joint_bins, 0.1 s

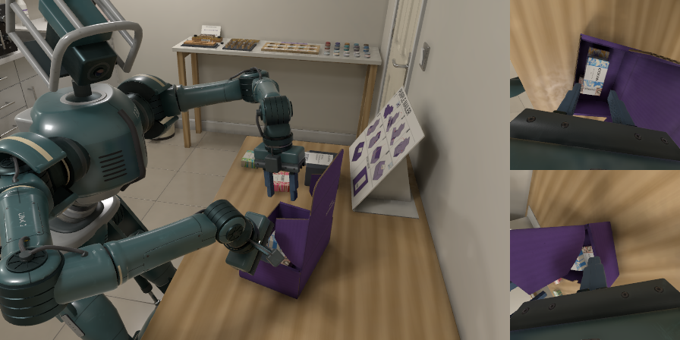R joints 93 46 -95 103 -82 50 -114, 512 -82 109, 25 55 -80, -12 -80 -59, 0. L joints 100 27 -87 92 -86 93 -33, 494 79 172, 13 -3 -99, 98 -15 13, 50. Torso joints 310. Base. Camera 688 -717 706, -27 82 -50, 95 32 1

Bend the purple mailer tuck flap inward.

127 128 129 128 127 128 128 1 135 129 132 130 128 129 129 116 129 128 128 128
